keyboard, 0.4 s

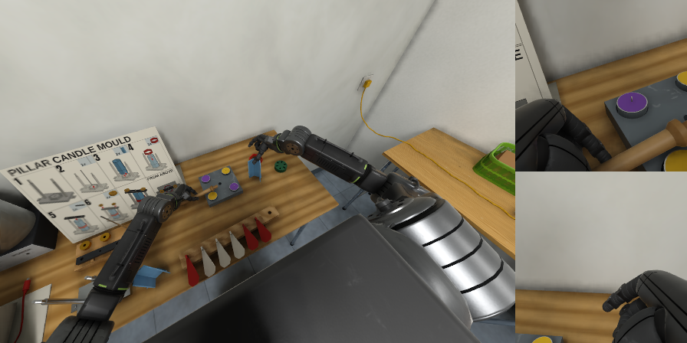R -20 488 447, -63 76 -14, -22 0 98, 52, tips 13 -5 104, 12 83 105, 5 36 62, -8 34 56, -18 33 50. L -250 619 332, 46 87 18, 45 -5 -89, 3, tips 13 -28 104, 14 -51 105, 6 -37 55, -8 -33 50, -18 -33 45. Base. Head -27 54. Camera 655, 0 81 59, 100 0 0

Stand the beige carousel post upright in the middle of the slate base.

L> d4 r36 w3 i2 e4 j7 x3 middle 0 -1 -1 ring 0 0 -2 little 0 -1 -1
